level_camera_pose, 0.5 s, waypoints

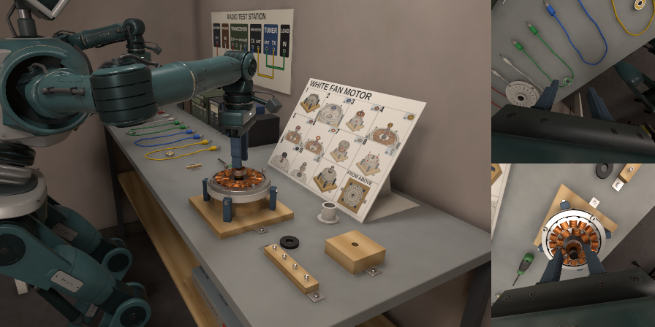R -14 300 801, 1 100 0, -28 0 -96, 40. L -403 234 1421, -1 100 1, -40 1 -92, 54. Base. Camera 436, 0 36 93, 100 0 0
R497575450501600500472500404040 L399559605499600501460501408054 B500500500

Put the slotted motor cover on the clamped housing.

R480559454501600499471500404040 L384580645499600500461499408054
